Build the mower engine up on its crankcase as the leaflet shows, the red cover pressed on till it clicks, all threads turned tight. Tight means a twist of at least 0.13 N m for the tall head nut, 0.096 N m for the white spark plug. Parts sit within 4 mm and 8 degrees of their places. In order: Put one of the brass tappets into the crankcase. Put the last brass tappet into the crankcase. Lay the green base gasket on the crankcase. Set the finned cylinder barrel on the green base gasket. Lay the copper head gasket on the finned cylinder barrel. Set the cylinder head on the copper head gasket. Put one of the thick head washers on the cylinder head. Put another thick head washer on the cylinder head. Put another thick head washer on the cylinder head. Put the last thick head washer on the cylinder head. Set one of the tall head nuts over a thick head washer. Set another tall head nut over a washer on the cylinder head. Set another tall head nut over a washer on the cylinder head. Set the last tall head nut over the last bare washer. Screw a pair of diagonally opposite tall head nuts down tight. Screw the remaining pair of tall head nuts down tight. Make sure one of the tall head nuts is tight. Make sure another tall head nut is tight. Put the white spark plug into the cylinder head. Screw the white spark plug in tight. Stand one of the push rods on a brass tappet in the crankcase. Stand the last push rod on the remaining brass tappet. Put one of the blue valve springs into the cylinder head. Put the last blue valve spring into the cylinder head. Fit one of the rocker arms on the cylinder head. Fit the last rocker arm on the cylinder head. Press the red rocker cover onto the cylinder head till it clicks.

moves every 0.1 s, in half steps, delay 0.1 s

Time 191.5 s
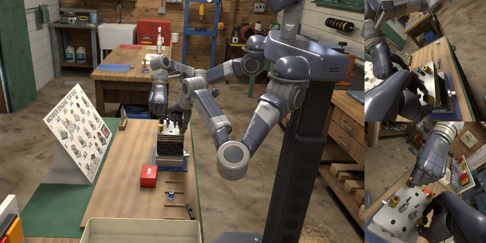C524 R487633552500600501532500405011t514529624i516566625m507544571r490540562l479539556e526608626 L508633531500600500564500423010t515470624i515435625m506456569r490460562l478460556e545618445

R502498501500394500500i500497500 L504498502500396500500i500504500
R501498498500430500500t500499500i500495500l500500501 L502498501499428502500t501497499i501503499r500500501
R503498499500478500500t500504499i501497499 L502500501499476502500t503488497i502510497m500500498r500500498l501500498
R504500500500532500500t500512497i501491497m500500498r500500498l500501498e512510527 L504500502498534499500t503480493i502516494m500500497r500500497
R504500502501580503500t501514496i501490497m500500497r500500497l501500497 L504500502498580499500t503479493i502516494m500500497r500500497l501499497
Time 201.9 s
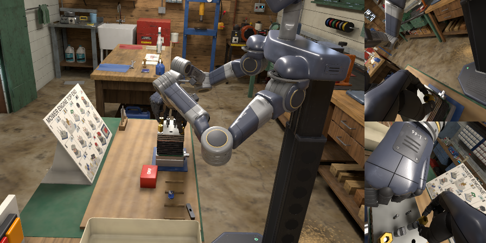C524 R487633552500600500427500432007t513530623i516562624m507544564r490541557l478542552e536616634 L508633532500600500454500411008t522469624i515435625m507455563r490457556l478459551e533608451

Ri500496499 L503498499500474500500t499503500i500499500m500500501r500500501
L502500501500442500500t497503500m500501505r500503503l501502503
R504500502500474500500i500497499 L504500500500422500500t496503500m500501506r500502506l500502505e541518464
R504500502500432500500 L504498500500418500500t496502500i500499500m500500505r500501504
R504498502500404500500 L504498502500418500500t497501500m500500503r500500503
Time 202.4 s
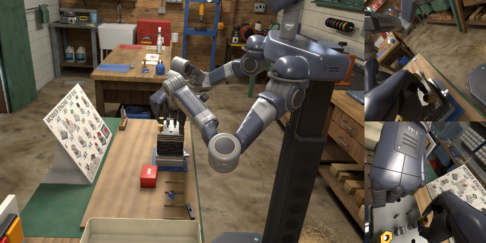C524 R487633552500600501438501421007t513530623i515562624m507544564r490541557l478542552e536615635 L508633531500600500499500400013t518473624i515434625m507457568r490460561l478461555e541612443

R502498501500396500500 L501498503502416501500m500500502r500500502l501500502
R502498501498396499500 L502498501502416501500m500500502r500500502
R502498501498396499500t501499500i499500500m500500503r500500502l501499502 L504498500500416500500m500500502r500500502l500500502
R502496501498426499500t503512497i502490497m500500509r500500507l501497506 L504500502500416500500m499500502r500500502l500500502
Rt504525492i504478492m500500506r500500504l501498504 L501500503500416500500t499500500m499500503r500500502l500500502e463496538
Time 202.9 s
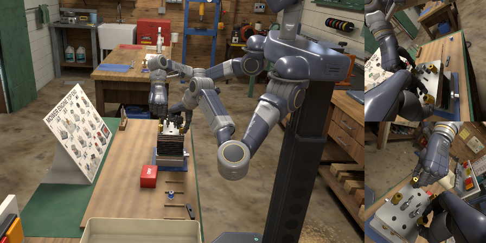C524 R487633552500600501528501404008t514530623i515562624m507543566r490541559l478541553e526608626 L508633531500600500571500430014t516474624i515432625m507457571r490460564l478461558e542615444

Rt504532486i506471486m500501500r499501499l500500499 L501498503500440500500t499496500i500504500
Rm500500497l501501498 L504498502499478502500
Rt504531486i506470485m500500497r500500497l501501498 L504500500i500505500
R503498499500502500500m500500497r500501497l500501498 L503500499498500499500t500497500i500505500
R503498499500504500500m500500497 Lt500497500i500505500
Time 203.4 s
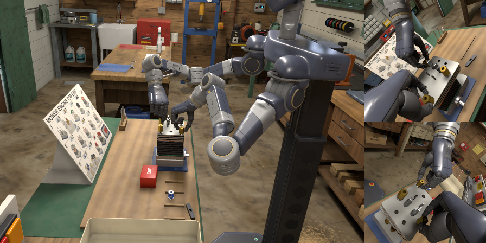C524 R487633552500600500533500406003t515534623i516560624m507544567r490541559l479541554e526608626 L508633531499600501591501457008t515470624i516437625m506457574r490460566l479461560e538614449

R503500499499506502500m500500497r500501498l500500498 L502498501500502500500t500497500i500503500
R504500500499524502500e510504518 L503498499500504500500t501494498i501508497
R504500500500552500500t504532485m500501498r500501499l500501499 L503500499500506500500t502480493i503521492m500500498r500500498l500500498
R503500499500570500500 L502500501500522500500t504469486i506532484m500500497r500500497l501500497
R503500499500576500500 L503498499500546500500t504467484i507533482m500500497
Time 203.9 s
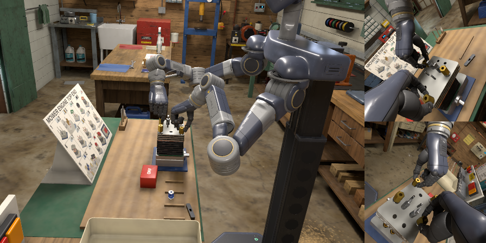C524 R488633552500600500505500400003t512534623i516560624m507544563r490543557l478542551e531611632 L508633532500600500588500453004t515467624i516440625m506456573r490460564l478461558e539614447

R500500500500576500500 L503498499500562500500t504466484i507533482m500500497r500500497l501499497
R500500500500576500500t510532485 L502498501500568500500t501468485m500500497r500500497e521490472
R500498500500578500500 L504498502500568500500m500500497l500500498
R501500503500578500500 L505498502501568498500t496468485i507534482m500500497r500500497l500500498
R501498503501558503500t513532485i505472486e494500495 L505498502503552499500
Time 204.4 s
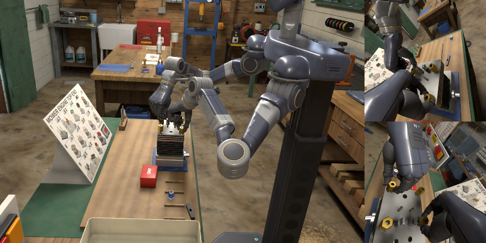C524 R488633552501600500437500422003t508534623i516559624m507545563r490543556l478542551e536615635 L507633531500600499548500412002t525465623i516440625m506456568r491460560l479460554e544612441

R501498503502528501500 L507498503502528501500t490470486m500500497r499499497l500499498
R501498503500510500500t516532485 Lt487471486m500500497l500499498
L509498504499504497500
R503498503t517532484 Lt485471486i507535481m500499498r500499499l500499499
Rt518533484
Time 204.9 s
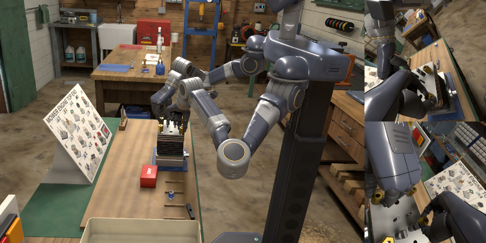C524 R487633551500600500423500436002t507534622i518558624m507545563r490543556l478542551e535615634 L507633531499600500532501405001t528464623i516440625m506456564r490459557l478459552e544612441

L504498502500500500500t484471485r500498499
hold
Rt519533484 Lt482471485i507535480
hold
hold
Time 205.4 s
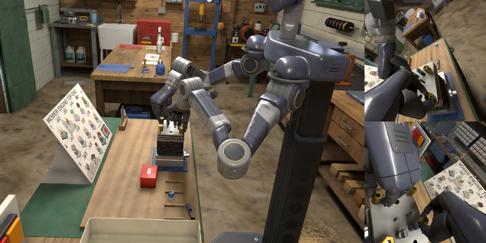C524 R487633552500600500423500436003t508534623i518559624m507545563r490543556l478542551e535615634 L507633531499600501533501406002t527464623i516440625m506455563r490457556l478458551e544613441

R504500502502498501500t512519493i501484493 L507498503t494483494i504521491
Rt501502500i500498500 L509498504t499498500i500502500
R504498502500496500500t500499500i500501500 L509498504499500497500t500501500i500499500
R503498503500496500500t500498500i500502500 L509498504499498497500t499502500i500498500
R503500503500496500500t501497500i500503500 L507500503500496500500t500503499i500498499
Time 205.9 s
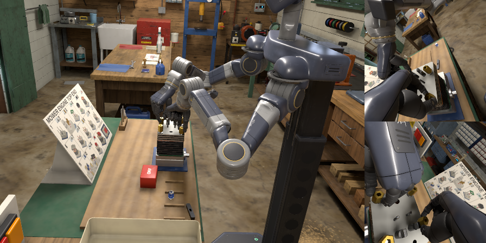C524 R488633552500600500425500433006t507532623i518561625m507545563r490543556l478542551e535615634 L508633531500600500534500406005t528466623i515437626m506455563r490457556l478458551e543612441

R502500501500490500500t500497500i500503500 L504500500500496500500t497506500i500496499m500500502r500501502l500501501
R500500500500462500500 Lt493506501i500495500m500502504r500502504l501502503
R500500500500432500500 Lt491505501i500497500m500501507r500501503l501503504
R502498501498418499500t503497500i499501500m500499504r500499502l501498502 Lt492503501m500500505r500501506l501501505
R502498501498416499500t505497501i498501500m500498507r500497504l500499502 Lm500500503
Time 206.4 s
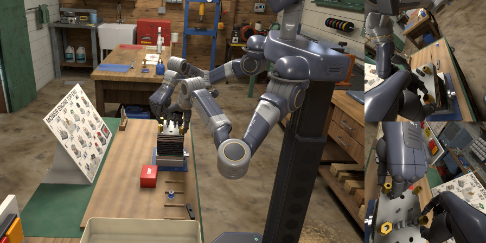C524 R487633552500600501454501411010t508529623i518564625m507545563r490543556l478542551e535613635 L508633531500600500536500407013t520473624i515432625m506457569r490459560l479461555e544613441

R502498501500416500500t506498501i498502500m499498507r500498506l500498505 Lt497500500m500500502r500501504l500500503
R503498499500414500500i498502501m499500506r500499504l500500504 L503498499500492500500t498500500m500500502r500500502
R503498499499414502500m500500502l500500502e459466459 L503500499500458500500m500500502r500500502l500500502
R503498499499416502500m500500502r500500502l500500502 L504500500500422500500m500500502
R502498501500416500500m500500502r500500502 L504498502499404502500m500500502
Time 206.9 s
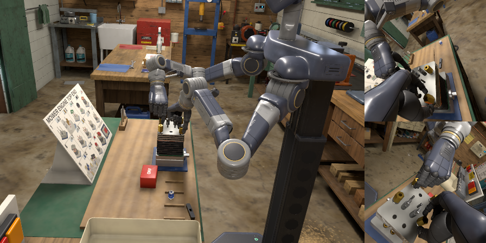C524 R487633552500600500533500406014t514526624i515567626m506543572r490540563l478540556e525606625 L508633531501600500556500417015t515474624i515432625m506457572r490460565l479461559e544613442

R502498501500422500500t501503501i500495500m500501502r500500503l501499503 L503498503499408502500t500496500i500503500m500500502
R502498501500456500500t501504501i500494500m500501502 L501498503500446500500t500495500i500504500
R502500501500490500500t500505500i500494500 L502498501500486500500
Rt500506500i500494500 Lt500496500i500504500
R504500502500500500500t500506500i501494500 Lt500496500i500504500
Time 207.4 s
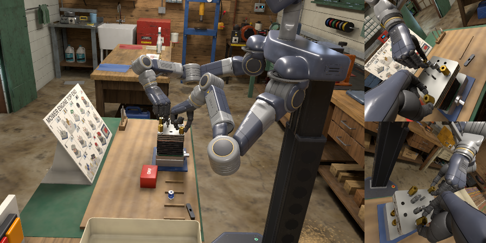C524 R487633552500600500570500429007t515530625i515562626m506543574r490540566l479539560e520601618 L508633531500600501589500455008t515470624i516436625m506457574r490460566l479461560e539614448

R502500501500500500500t501508498i501491497m500500499 Lt500501500i500504500
R502500501500502500500t503521492i504479491m500500497r500500498l500500498 L502500501500502500500t500499500i500501500
R502500501502504501500t505533484i507468482r500500497l501500497 L502500501500504500500t501485495i502513495m500500499r500500499l500500499
R502498501500510500500t505535483i507466481m500500497r500500497e502498510 L502500501500510500500t503472489i505525489m500500497r500500497l501500497
R504498502500532500500t505536483i507465481m500500497r500500497l501501497e512508527 L502498501500532500500t504465483i506532483
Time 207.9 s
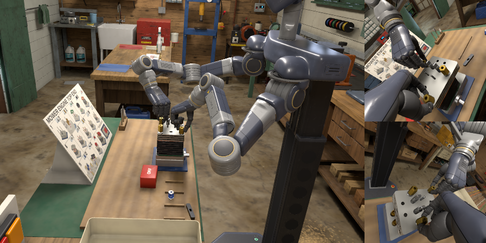C524 R487633552500600500567500426004t515533624i516559625m506544571r490540563l479539557e520602619 L508633531500600500587500451004t515467624i515440625m506457573r490460564l479461558e539614447

R504498502500554500500m500500497r500500497 L502498501500554500500m500500497r500500497l501500497
R502498501499564502500m500500497r500500497l500500498 L502498501500564500500m500500497r500500497e524490471
R502498501499568502500t509536483m500500497r500500497l500500498 L503498503500566500500t500467484m500500497l500500498
R502498501500568500500 L505498504502568501500i507532483m500500497r500500497l500500498
R500498500500562500500t514536483i506468482m500500497r500501498l500501498 L505498504502564501500
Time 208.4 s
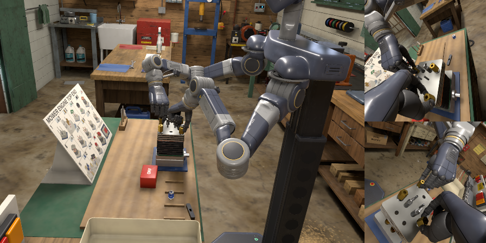C524 R488633552500600500521500402002t507533624i517557625m507544567r490540559l479540554e529609630 L508633531500600499552500415002t523465624i516440625m507456569r490460560l479461555e544612441

R499498502499540502500t517536483m500500497r500501498e517508521 L506498505500542500500t492469485m500500497r500499497l500499498
R498498504499518502500t520536483i505470483l500501498 L508498506501520498500
Rt522536483m500501498r499501499 Lt487470485m500500497l500499498
L511498505t486470485i507532483r499499499
Rt523536482r499501499l500501500
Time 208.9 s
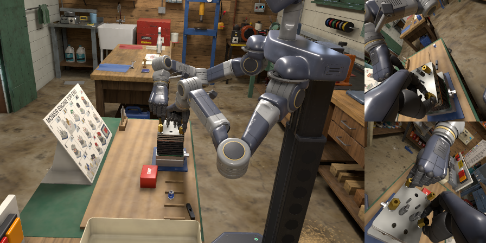C524 R488633552501600500496500400002t505534623i518556625m507544563r490541557l478541551e531610633 L507633531500600501529501404001t525464623i515439625m507456564r490459557l478459552e544612441

Lt488470485i507533482m500499499r500499499l500499499
R504498502500500500500 L504498502500500500500
Rt522537481r500501499
Lt486469485i506534482r499499499
Rt523537481
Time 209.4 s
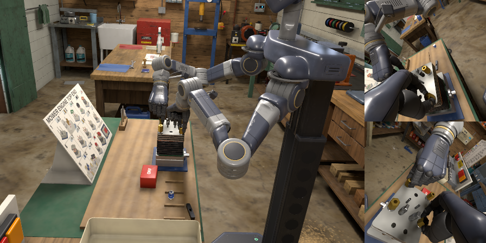C524 R488633552501600500496500400002t506533623i518556625m507545563r490543556l478542551e531610633 L507633531500600501530501404002t524464624i516439625m507455563r490458556l478458551e544612441

L504498502500500500500
Lt486469484
hold
hold
Rt520537482i505470484 Lt488470485i506533482
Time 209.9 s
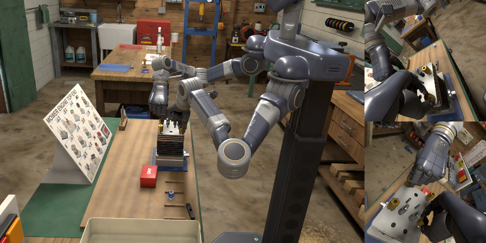C524 R488633552501600500496500400003t507533623i518557625m507545563r490543556l478542551e531610633 L508633531500600501530501405003t522465624i516439625m507455563r489457556l478458551e544612441

R502498501500498500500t512518495i502485494 L504498502t495486495i503517494
R501498503501496503500t500499500i501500500 L505498504498500499500t501500500i500500501
Rt500498500i500501500 Lt500502500i500498500
R502498501502496501500t500497500i499502500 L505500502500498500500t499502500i500497500
R501498503500496500500t500497500i499503500 L505500502500496500500t499503499i500497499
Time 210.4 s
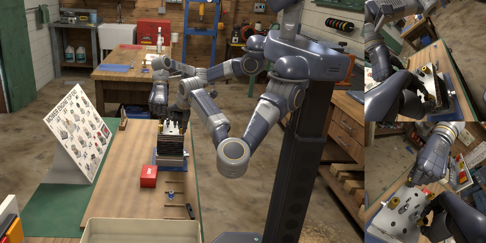C524 R488633552500600500499500400006t507531624i518560626m507545563r490543556l478542551e531610632 L508633531500600500531500405007t523468624i515437626m507455563r489457556l478458551e544612441

R502494501500496500500t503493500i499507499m500499503r500499502l500499502 L502494501500496500500t497506500i500496500m500500502r500502502l500501502
R502472501t505495500i498508499m500499507r500499504 L502472501t496505500m500503504r500501503l500501503
R505450504500498500500t506498501i498505500m500498507r500497505l501498505 L500450496500498500500t495503500i500499500m500502508r500502507l501502506
R518448528500490500500m500500506r500499506l501499503 L487446470500488500500t496501500m500501507l501501504
R535456553500478500500t503501500i499499500m500500504r500500504l500500502 L469456446500476500500m500500503r500500503l500500503
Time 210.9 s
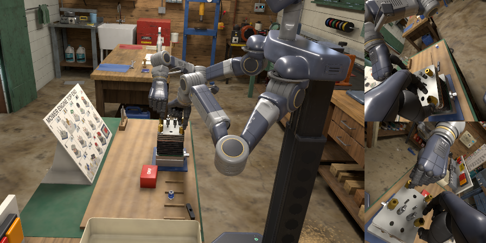C524 R489625555500600500505500400015t513525624i516568625m507543571r490540562l478540556e529606633 L506624529500600500537500407013t517473624i515433625m507458571r490460562l478460556e542608440

R559470558500464500500r500501503l500500502e520494533 L446470445500460500500t498500500m499500502r500500502l500500502e510476478
R576484541500454500500m500500502r500500502e518500524 L430486461498450499500m499500502r500500502e495474491
R572500491500456500500r500500502l500500502e497504492 L432502513498454499500e464478521
R558514445501464498500e478506466 L445514558500462500500m500499501r500500502l501500501e443484547
R537526444501476498500r500500501 L463522558499474502500m500499501
